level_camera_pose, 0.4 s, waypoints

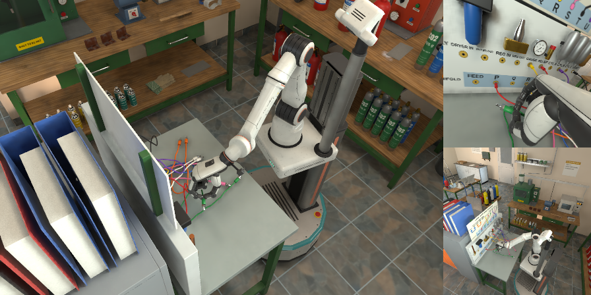R -61 1279 790, -11 94 -33, -99 -13 -6, 0, tips 26 55 154, 28 74 158, 9 64 89, -15 61 79, -32 60 72. Base. Camera 1409, 1 77 64, 100 -1 0
R485820448489594467401487494000t500500500i500500500m500500500r500500500l500500500 B500500500

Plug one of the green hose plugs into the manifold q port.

R480823448482591462403490522000t500515492i501485490r500501499l501499501
